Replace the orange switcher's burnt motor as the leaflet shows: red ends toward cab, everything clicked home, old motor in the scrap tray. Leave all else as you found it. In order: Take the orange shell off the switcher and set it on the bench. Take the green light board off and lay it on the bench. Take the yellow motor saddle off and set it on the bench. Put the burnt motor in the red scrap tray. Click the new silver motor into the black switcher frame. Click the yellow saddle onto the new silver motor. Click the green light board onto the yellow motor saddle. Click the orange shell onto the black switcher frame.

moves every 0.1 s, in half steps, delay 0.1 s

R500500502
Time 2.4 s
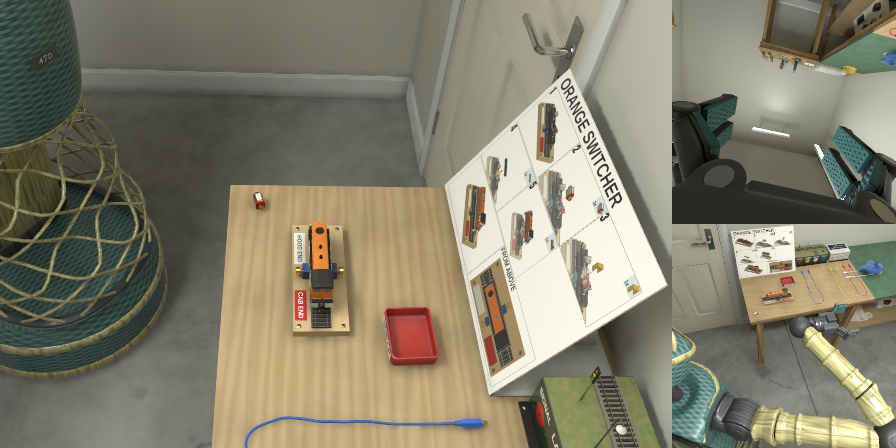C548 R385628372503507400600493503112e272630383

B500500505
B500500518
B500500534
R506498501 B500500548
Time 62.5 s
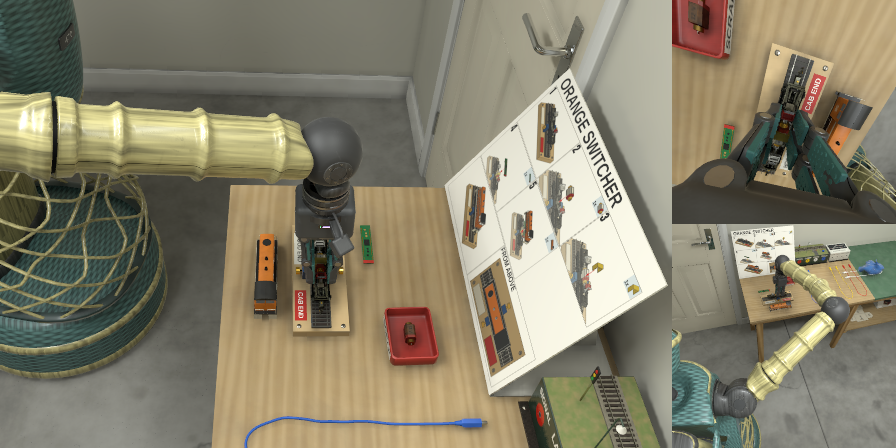C548 R508705418501600501400501495019e394620389

R498510502
R498504502
R498498502
R498496502
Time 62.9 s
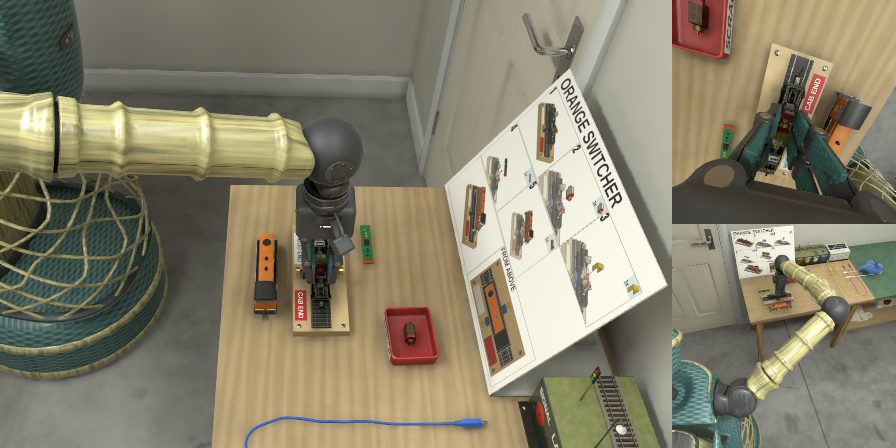C548 R508705418500600500400500495019e394620390

hold
hold
R498496502500500500514
hold
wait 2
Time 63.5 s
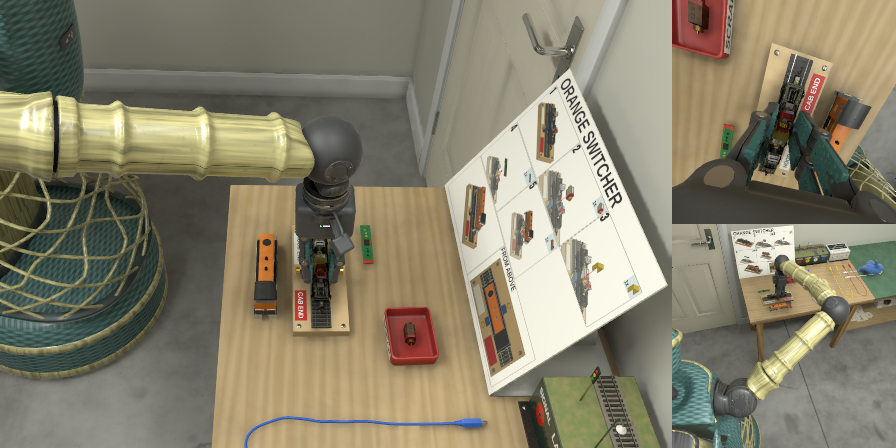C548 R507705418501600500400501495034e393619389

R500492500
R500480500
R504466507
R510458516
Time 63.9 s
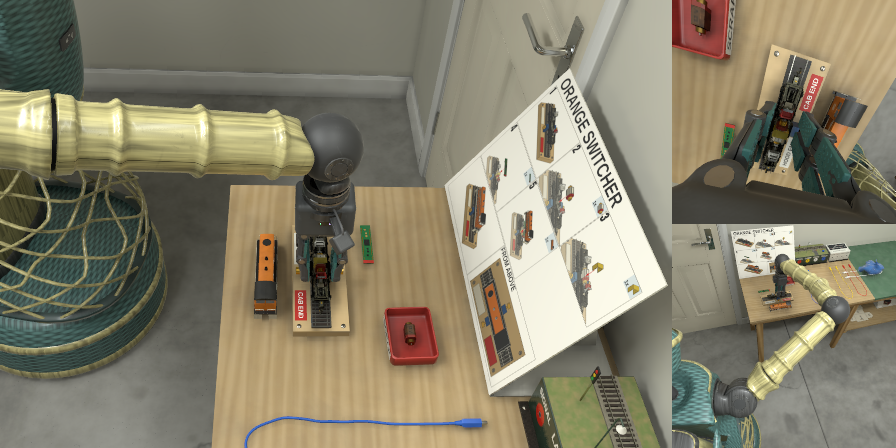C548 R507702418500600500400500495034e393618390

R521466534
R536486558
R546504576
R552508585
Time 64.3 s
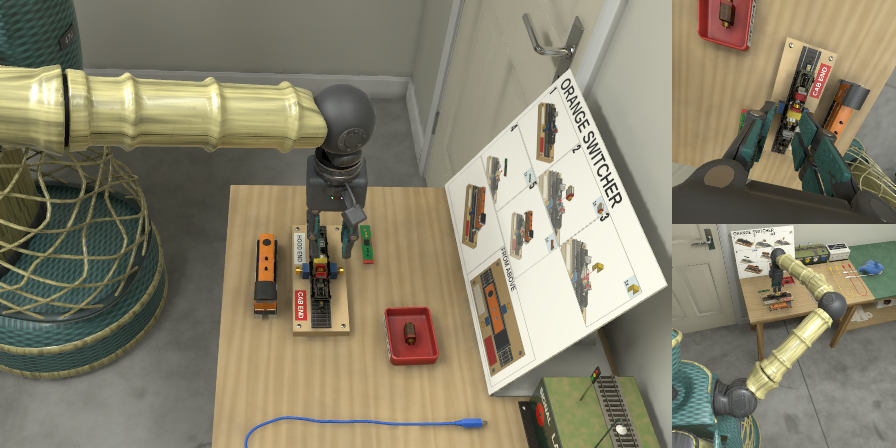C548 R513697427500600500400500495034e402615397

R552508585
R546510576500500500500
R535526560
R522542536e534508524
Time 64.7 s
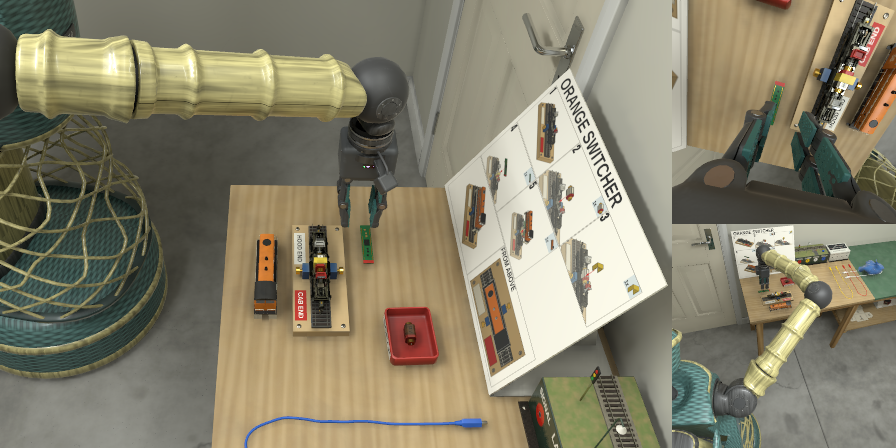C548 R524699445500600500400500495034e415614407

R509546514
R503532504
R500518500
hold
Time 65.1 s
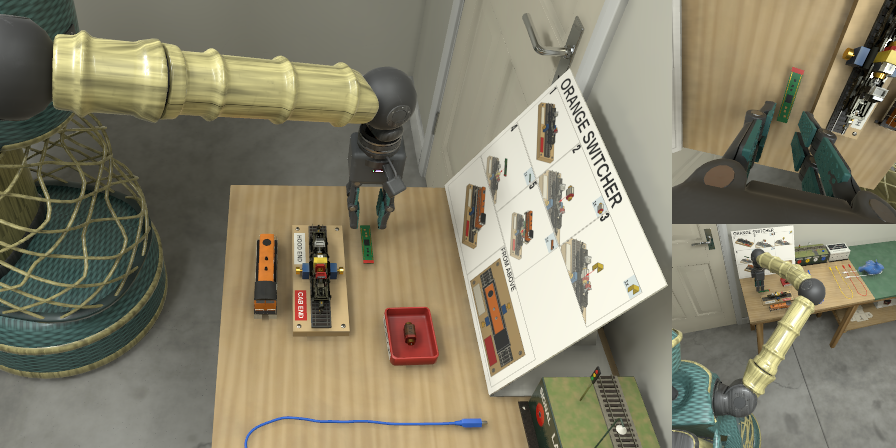C548 R526708448500600500400500495034e418616408

hold
hold
R498506502
R500516502
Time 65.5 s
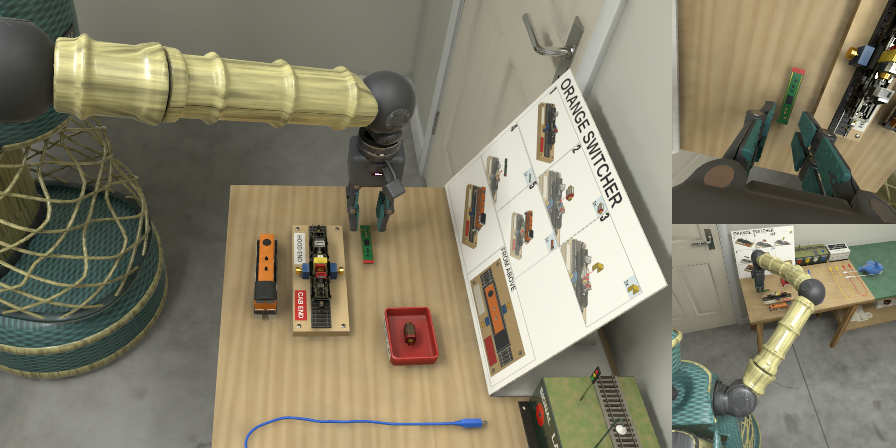C548 R526709448500600500400500495034e418616408

R500526500
R500530500
R498524500
R498516500
